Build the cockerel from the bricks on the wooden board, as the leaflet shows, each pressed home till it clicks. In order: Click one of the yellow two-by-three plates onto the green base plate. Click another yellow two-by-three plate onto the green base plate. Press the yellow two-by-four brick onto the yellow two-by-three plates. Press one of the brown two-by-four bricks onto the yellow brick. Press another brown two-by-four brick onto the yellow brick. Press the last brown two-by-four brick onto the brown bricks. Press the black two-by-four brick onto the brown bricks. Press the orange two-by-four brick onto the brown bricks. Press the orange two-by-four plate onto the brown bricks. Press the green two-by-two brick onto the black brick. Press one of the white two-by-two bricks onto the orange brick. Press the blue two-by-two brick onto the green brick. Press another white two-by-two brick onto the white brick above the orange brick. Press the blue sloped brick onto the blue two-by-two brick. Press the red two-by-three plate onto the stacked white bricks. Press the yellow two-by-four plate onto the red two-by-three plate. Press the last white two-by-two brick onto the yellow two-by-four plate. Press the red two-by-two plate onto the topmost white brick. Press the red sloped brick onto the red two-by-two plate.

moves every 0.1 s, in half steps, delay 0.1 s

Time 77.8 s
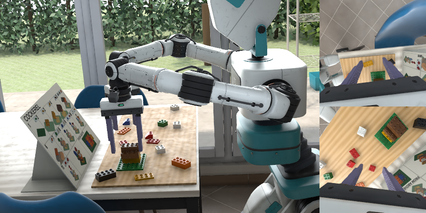C518 R448661698500600499416500446076e507593745 L454650609501600500400501497075e509587559

R486516614500454500500 L423562567501446503500
R485518611500456500500 L434560559498454504500
R487522597503462499500 L454556541498468504500
R491526577503468499500 L472548525501482503500
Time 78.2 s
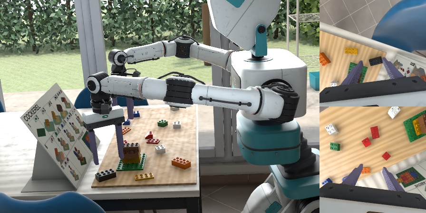C518 R444664723500600499440499420076e513597756 L437664623501600499409501458075e499596583

R495530546502480501500 L487530510501492503500
R498530521502490501500 L497514503
R499518506 L498504499
hold
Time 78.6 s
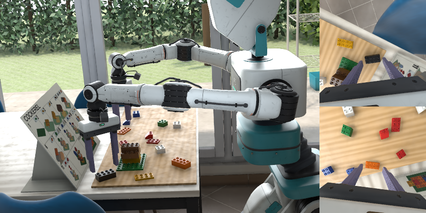C518 R443670735500600500454500411076e514601759 L433671627500600499413500450075e498601588

hold
hold
L500526500500498500500
L501548498
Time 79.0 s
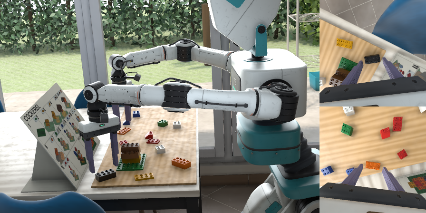C518 R443671735500600500454500411076e514601759 L433673626500600500413499450075e498602588

L501540498
L500514500
R500500500
L500502500
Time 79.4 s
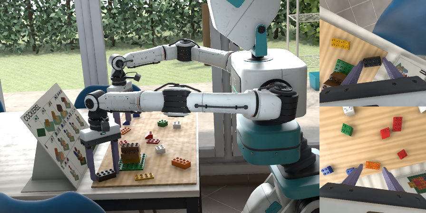C518 R443671735500600500454500411076e514601759 L433678626500600499414500450075e497604588

hold
hold
hold
L500500500503500499460
L500500500503500499460
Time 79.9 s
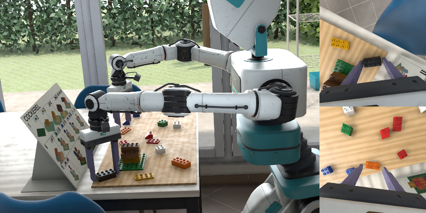C518 R443671735500600500454500411076e514601758 L433678626500600500414500450075e497604587

L500500500500500500460
hold
hold
L500500500500500500460
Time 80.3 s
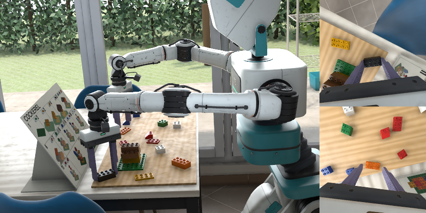C518 R443671735500600500454500411076e514601758 L433679626500600500414500450063e497604587

L500500500500500500490
L500500500500500500490
L500490500500500500490
L500476500
L507458505500504500500
